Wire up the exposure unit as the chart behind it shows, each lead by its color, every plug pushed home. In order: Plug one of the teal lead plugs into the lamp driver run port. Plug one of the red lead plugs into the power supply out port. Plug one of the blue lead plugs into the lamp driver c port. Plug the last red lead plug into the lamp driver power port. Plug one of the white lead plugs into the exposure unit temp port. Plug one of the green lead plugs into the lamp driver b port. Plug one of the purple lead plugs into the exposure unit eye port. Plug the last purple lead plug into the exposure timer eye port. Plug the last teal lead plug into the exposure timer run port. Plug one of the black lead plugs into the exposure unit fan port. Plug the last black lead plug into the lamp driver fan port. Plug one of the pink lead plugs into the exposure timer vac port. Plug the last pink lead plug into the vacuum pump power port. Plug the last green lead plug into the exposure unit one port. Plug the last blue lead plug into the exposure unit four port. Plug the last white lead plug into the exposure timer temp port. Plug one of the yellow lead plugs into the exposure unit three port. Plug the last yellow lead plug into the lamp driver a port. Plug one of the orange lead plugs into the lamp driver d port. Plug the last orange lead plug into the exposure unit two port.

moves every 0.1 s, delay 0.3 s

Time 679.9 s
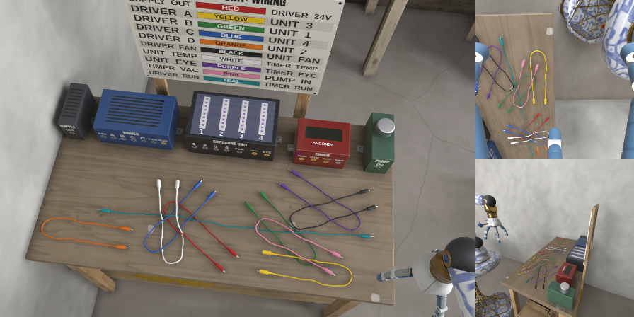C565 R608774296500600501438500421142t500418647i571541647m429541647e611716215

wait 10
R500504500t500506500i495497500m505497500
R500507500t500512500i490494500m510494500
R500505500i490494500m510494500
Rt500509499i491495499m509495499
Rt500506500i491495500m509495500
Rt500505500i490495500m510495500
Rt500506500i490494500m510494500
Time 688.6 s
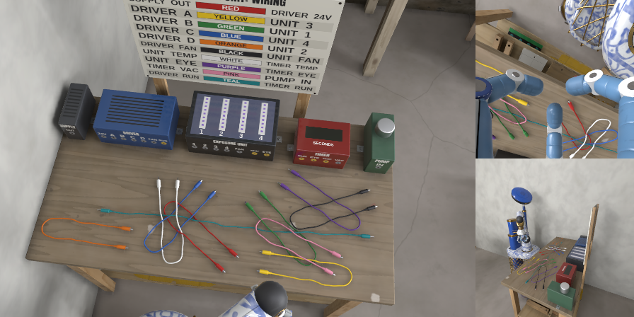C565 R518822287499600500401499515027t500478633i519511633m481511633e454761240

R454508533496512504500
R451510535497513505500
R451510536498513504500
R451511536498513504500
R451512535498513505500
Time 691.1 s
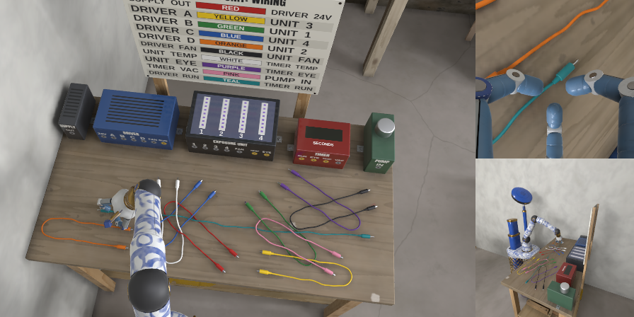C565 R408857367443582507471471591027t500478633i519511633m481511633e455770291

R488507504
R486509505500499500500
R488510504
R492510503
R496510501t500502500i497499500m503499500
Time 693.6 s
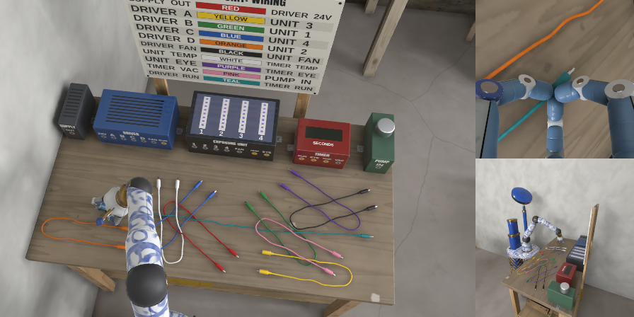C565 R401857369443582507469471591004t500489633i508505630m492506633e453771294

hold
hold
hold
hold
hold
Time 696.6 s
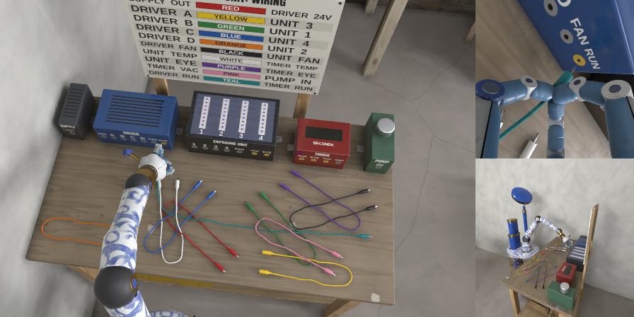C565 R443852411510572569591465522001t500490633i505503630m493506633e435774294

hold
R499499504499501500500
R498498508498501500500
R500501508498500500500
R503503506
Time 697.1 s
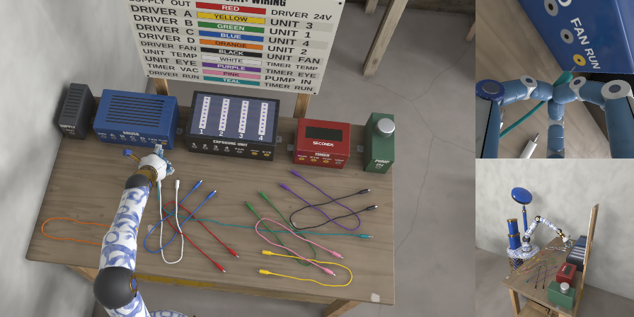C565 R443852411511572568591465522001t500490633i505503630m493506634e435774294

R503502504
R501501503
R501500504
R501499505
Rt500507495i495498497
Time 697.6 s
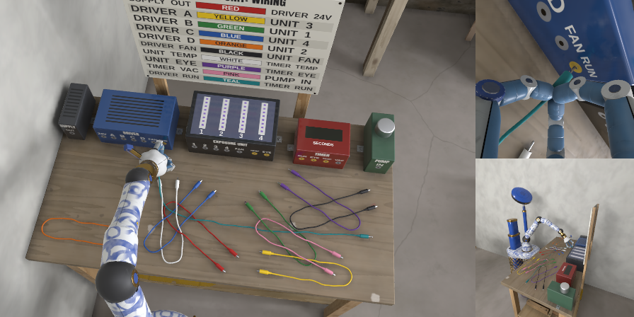C565 R443853414511573567591466523001t500490633i505503630m493506634e435776298

Rt500508495i494497496m511493491
Rt500509494i493497495m512492490
Ri493496495
hold
hold
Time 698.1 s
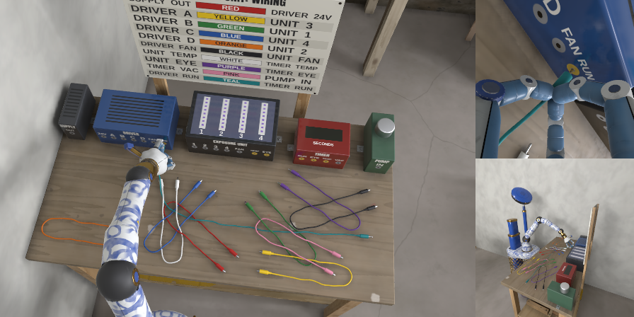C565 R443853415511573567591466523001t500490633i505503630m492506634e436776298

hold
hold
hold
hold
R500500505
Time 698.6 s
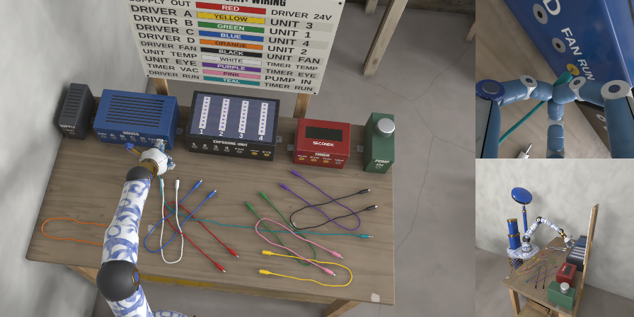C565 R443853415511573567591466523001t500490633i505503630m492506634e436776298

R500500508
R501500509
R501499510
R501500512
R501501512
R501500511
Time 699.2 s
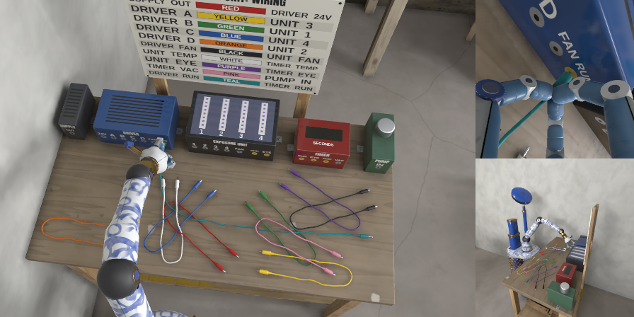C565 R444852418511574567591466523001t500490633i505502630m492505634e436778300

hold
R500500506
R500500503
R500501502t500507496i498499498m510495493
R500501501t500500498i504503501m502499497
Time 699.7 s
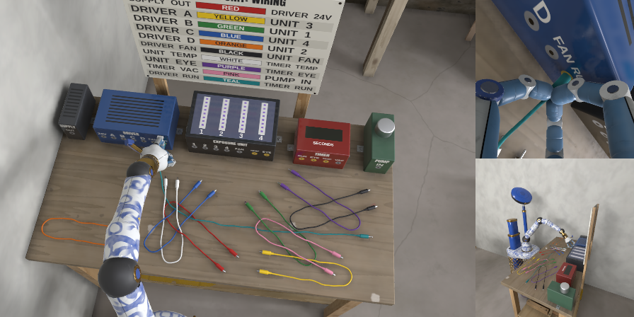C565 R444852418511574567591466523001t500489633i504502629m491505633e436778301

R500500500t500496500i508505503m497502499
R500499499t500495500i509505503m495502499
R499497496t500495501i509505504m495502500
R499494493i505503502
R499489489t500497500i504502501m497502501
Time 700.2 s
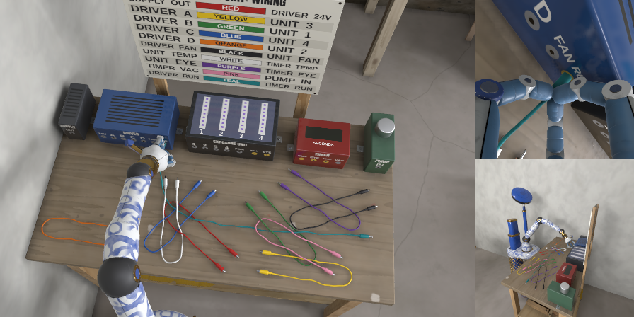C565 R444852418511573567591466523006t500488632i508505630m490506632e436777300

R498484485i502501500
R498479480t500498500
R497477479
R498485487
R499496496
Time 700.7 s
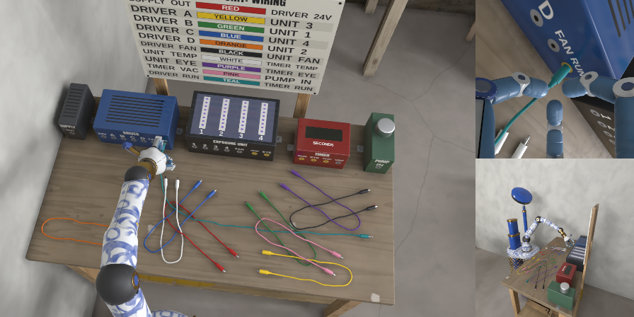C565 R443847412511573567591466523019t500483633i516509633m485509633e436772292

hold
R501500500
R502500499499500500500t500498500i502501500m498501500
R505500492494496502500t500496500i503502500m497502500
R510500485488491503500
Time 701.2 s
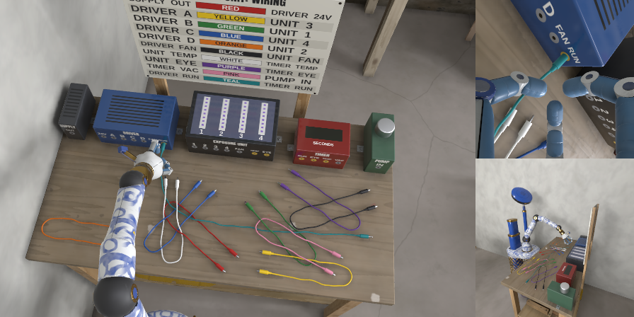C565 R442842407511573567591466523020t500482633i516509633m485509633e437770288

R515500480482485503500t500498500m498501500
R515500477478480503500
R517500474476477502500
R519500471477474500500
R521501467479472498500
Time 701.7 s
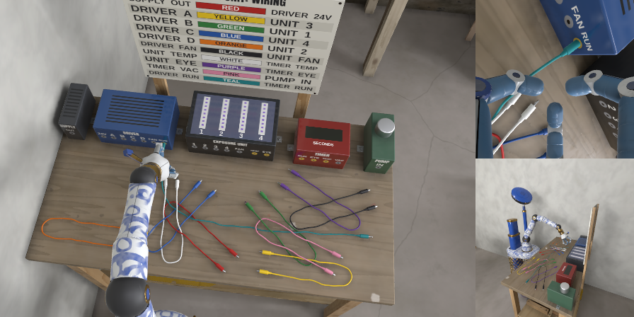C565 R447843398496588548585478548027t500478633i519511633m482511633e448769290

R522501464482470496500
R523501461486469495500
R524500459489467495500
R525500458492466496500
R525499458493466497500
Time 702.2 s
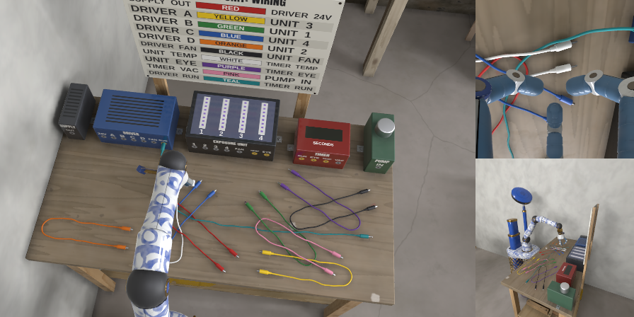C565 R457843381487598512551496586027t500478633i519511633m482511633e456770293

R524499458492467498500
R524500458491467498500
R524503459489467497500
R522506460487468494500
R520509464485470491500
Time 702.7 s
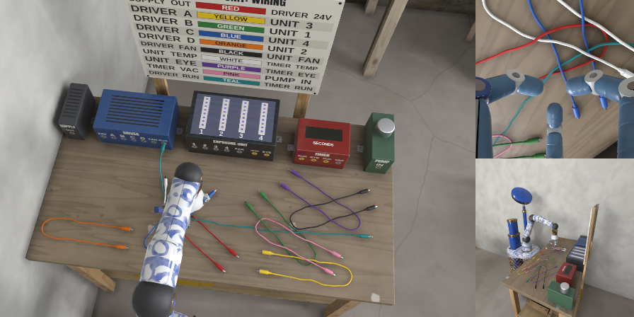C565 R472844355493599490485509598027t500478633i519511633m482511633e459766283

R518512467484471488500
R515516471484473485500
R511518476485477483500
R507521484489483485500
R505523490493489489500
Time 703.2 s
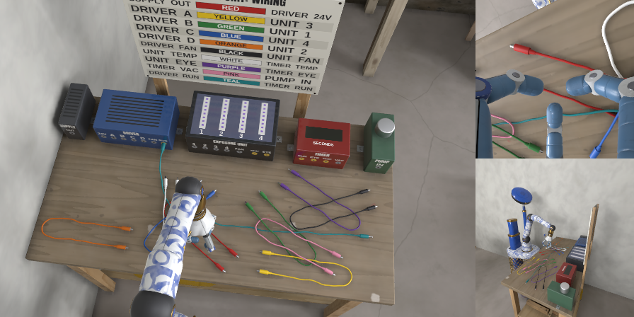C565 R483849335523592467440540570027t500478633i519511633m482511633e458765280

R502515495497494494500
hold
hold
hold
R505503496
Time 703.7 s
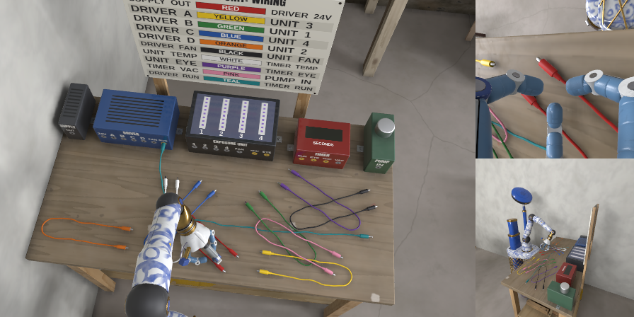C565 R486858330544582463437557553027t500478633i519511633m482511633e456766283

R509506491
R510508490500501500500
R508510492
R506510495
R503509497t500504500i497498500m503498500
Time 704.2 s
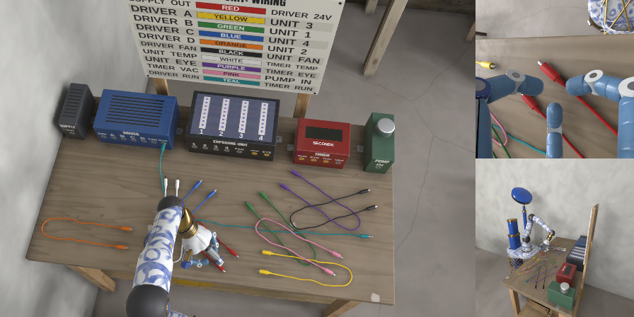C565 R489860327543582463437557553027t500478633i519511633m482511633e456765282

R501506499t500506500i495497500m505497500
R500503500
R500502500t500504500i495498500m505498500
Rt500504500i495498500m505498500
R501502500t500504500i495498500m505498500
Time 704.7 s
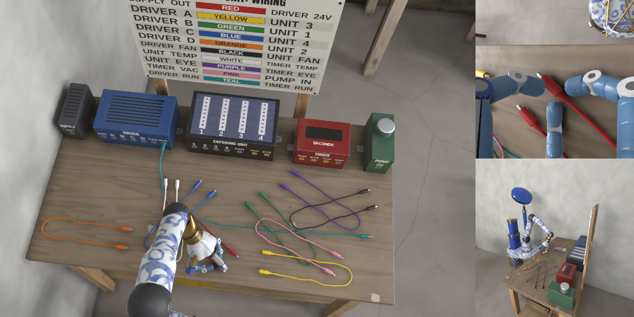C565 R490864325543582463438557554020t500483633i516509633m484508633e457766283

Rt500504500i495498500m505498500
R500502499t500499500i497499500m505498500
Rt500500499i498500499m501500499
Rt500503498i496499497m504498497
Rt500505498i494498496m505498496
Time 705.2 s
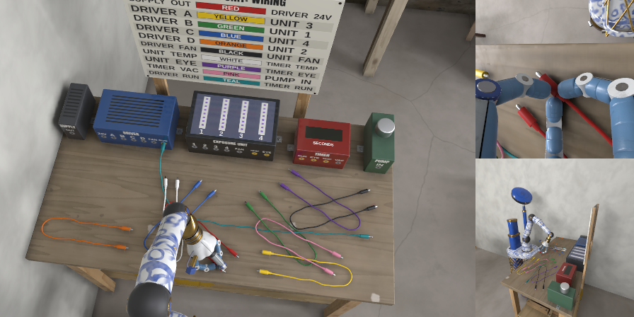C565 R490864325543582463438557554009t500486633i511506634m490505634e457766283

R501499500t500504498
R501496500
R501493499t500501500m506498496
R500491499t500501500i495498496
R500489500i495498497
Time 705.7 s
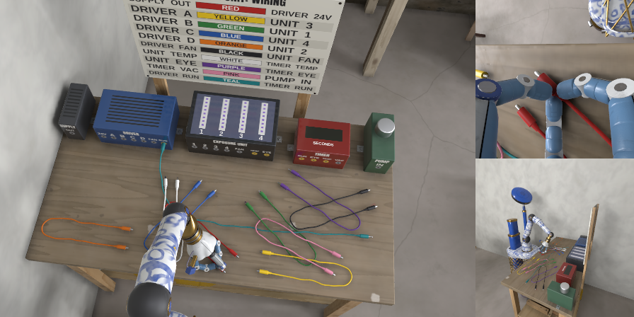C565 R490864325543582463438557554006t500489631i510505632m491504633e457766282

R500487501
R500485501i495499497
R500485500
R500490500m506499496
Rt500500501
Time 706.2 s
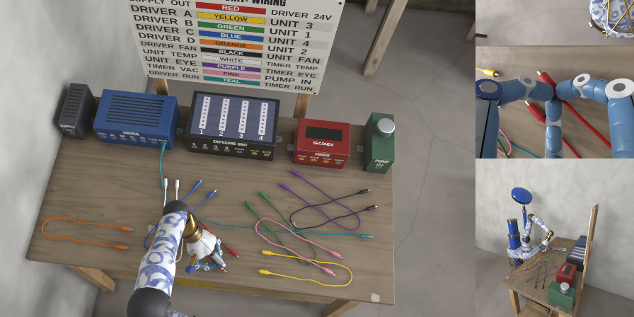C565 R490858325543582463438557554005t500490631i510504632m491504632e457764279

hold
hold
R492497504501497501500t500504498i492497495m508496495
R483493509502494502500i492496495
R474489514505490505500
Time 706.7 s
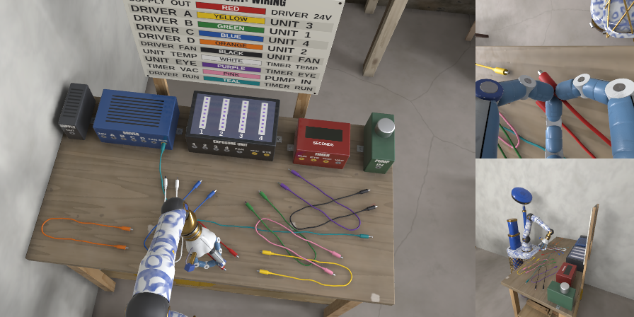C565 R490855325543582463438557554005t500489632i510505632m491504632e456764278

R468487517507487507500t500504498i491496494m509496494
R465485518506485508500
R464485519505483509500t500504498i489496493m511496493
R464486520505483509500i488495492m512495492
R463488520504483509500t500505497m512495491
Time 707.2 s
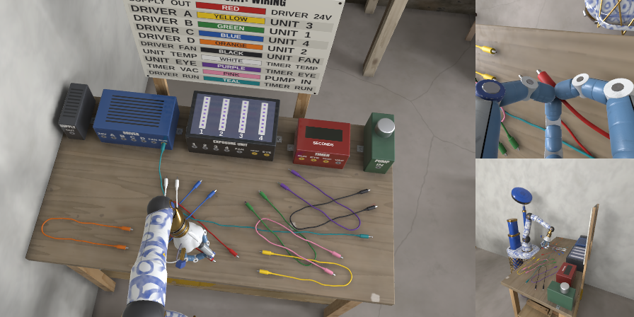C565 R476849334541589479423546544002t500492630i509503633m491503633e454762272

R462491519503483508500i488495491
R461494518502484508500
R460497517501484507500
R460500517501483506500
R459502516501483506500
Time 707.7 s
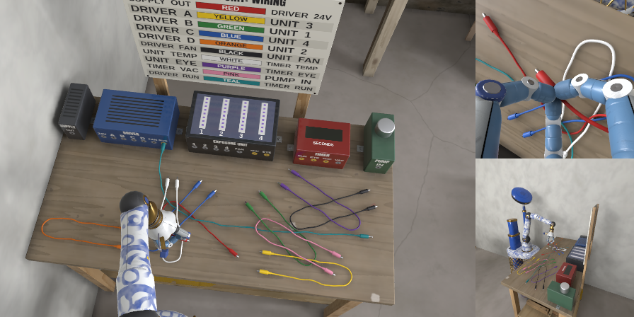C565 R457843344532595496407532520001t500493630i509503633m492503633e452762270

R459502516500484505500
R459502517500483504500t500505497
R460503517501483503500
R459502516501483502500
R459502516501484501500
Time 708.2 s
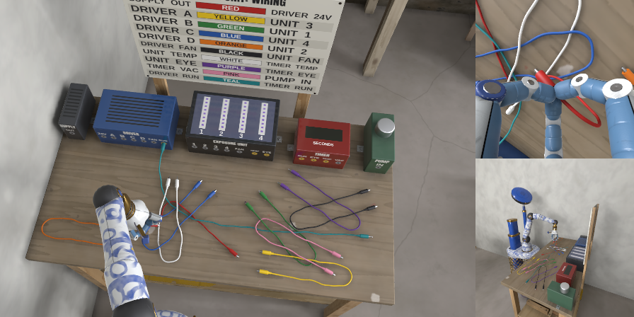C565 R433843354522597505403523490001t500493630i509503633m492503633e449764278

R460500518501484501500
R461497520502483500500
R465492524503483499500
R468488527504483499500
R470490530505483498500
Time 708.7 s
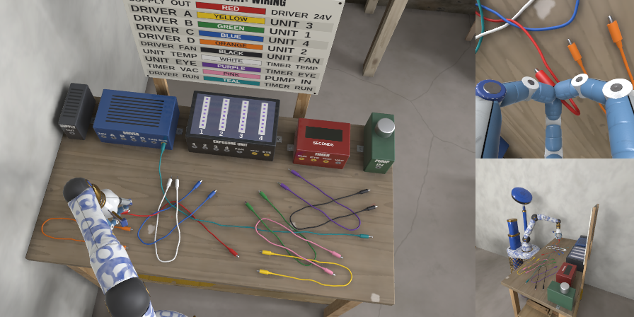C565 R409843365517598513412522457001t500493630i509503633m492503633e442770290

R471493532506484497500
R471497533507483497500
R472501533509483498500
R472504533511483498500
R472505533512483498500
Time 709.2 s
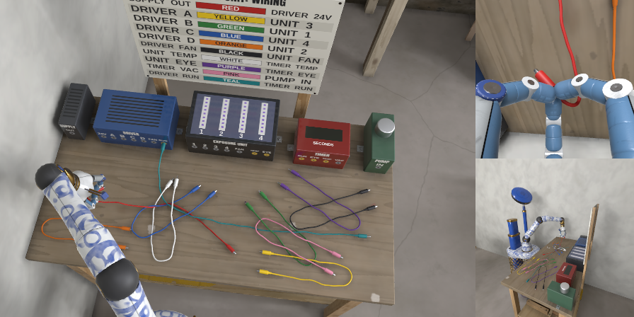C565 R393839380516595525429529436001t500493630i509503633m492503633e432780302

R472508533513483498500
R473511532515483499500
R473515530516483501500
R475518529517483502500
R480520531517484502500
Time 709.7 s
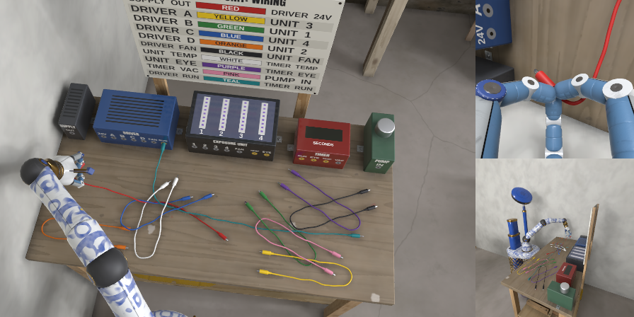C565 R378842399509588547454546424001t500493630i509503633m492503633e424789308

R487519531515487503500
R495515528510492503500
R500510522505496502500
R501505513
hold
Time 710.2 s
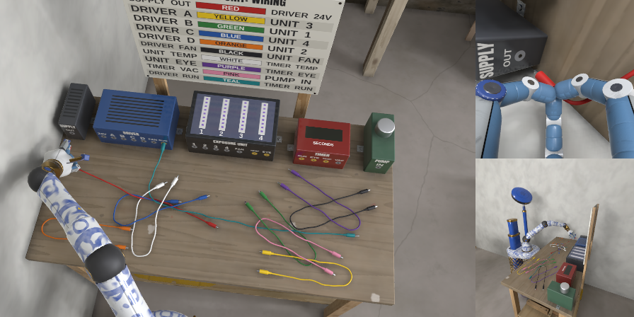C565 R366851417491572569474566429001t500493630i509503633m492503633e423795313

hold
R501499500
hold
hold
R500500500
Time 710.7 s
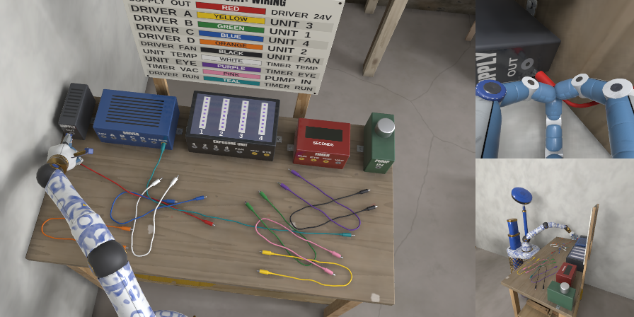C565 R366853421489569571475567430001t500493630i509503633m492503633e423797314

hold
hold
R501497503499501500500
R502495506498503500500
R500498507
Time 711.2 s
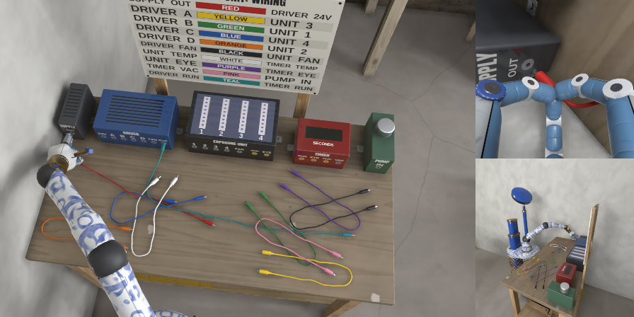C565 R366853422489569571474567431001t500493630i509503633m492503633e423797314

R497502506
R497503505
R499500504
R501499504
R501499505
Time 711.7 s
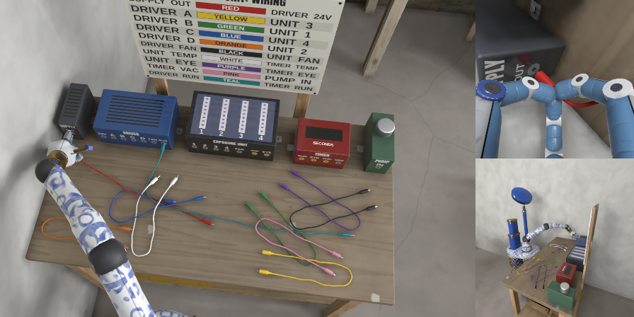C565 R366853425491571570473566430001t500493630i509503633m492503633e421802317

hold
R501500503
hold
hold
R502500505
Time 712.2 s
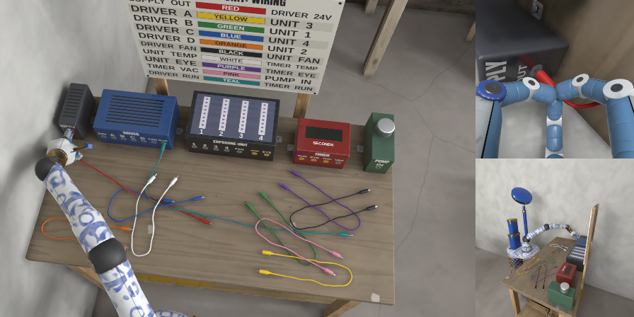C565 R366852425491571570473566430001t500494630i509504633m492504633e421803318

R503500507
R503500509
R503500509
R503500510
R503500511
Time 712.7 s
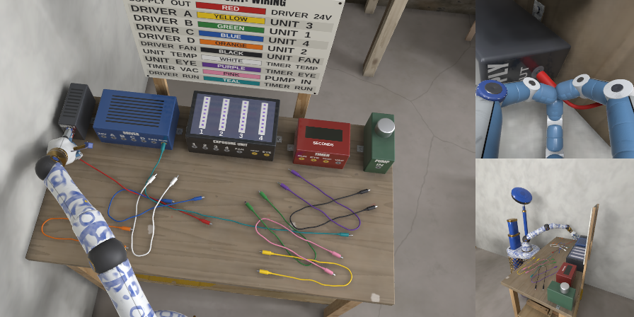C565 R366852427491571570473566430001t500494629i509505633m492505633e421804318

hold
hold
R502500504
R502500501t500502499
R502500499500500500500t500499500i491494494m508494494
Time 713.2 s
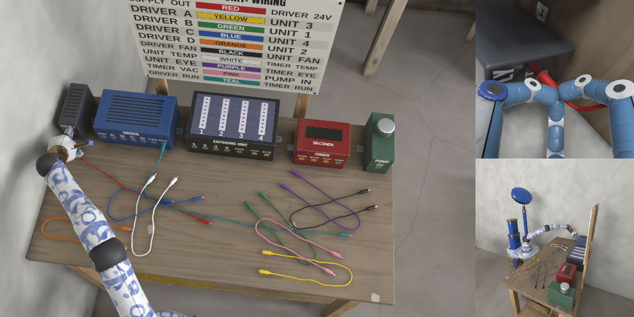C565 R366852428491571570473566430001t500495629i509506633m492506632e420806319

R502500499t500494502i498499498m501498498
R501500499t500491503i504502500m496502500
R501499498t500491503i505504500m495503500
R501497495t500493503m495504501
R501493493t500497501m497502500
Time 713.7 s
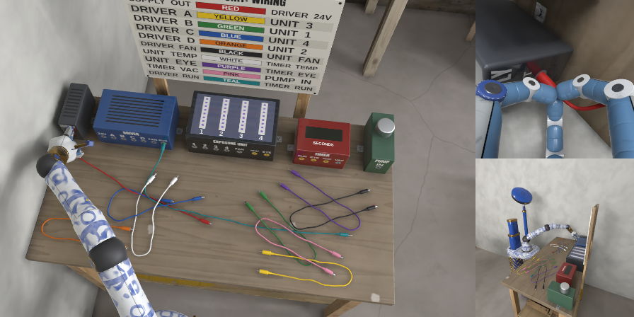C565 R367853427491571570473566430003t500492630i509504632m491505633e421804319

R501489489t500497500i503502500m497502500
R501485485
R500479480
R500477479
R500485486
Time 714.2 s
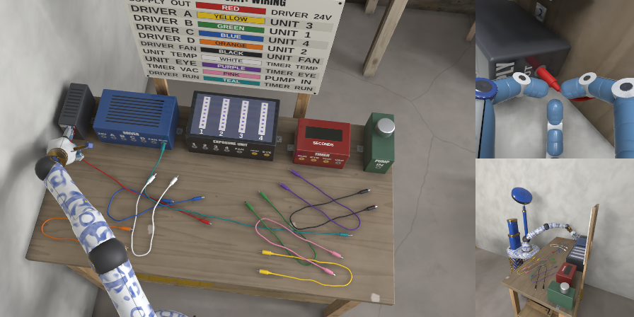C565 R367849423491571570473566430018t500483633i514509632m486508633e423797315

hold
hold
R500499500
hold
hold
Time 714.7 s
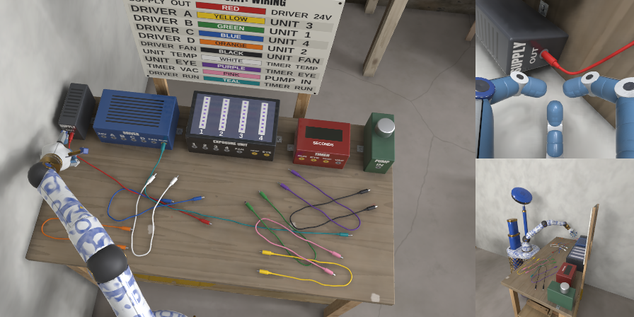C565 R367842416491571570473566430020t500482632i516509632m485509633e424791311

R512501496498502499500t500496500i503502500m497502500
R526502491496504498500
R539502487494506497500t500497500
R548503485492507497500
R554502483491509496500m499500500
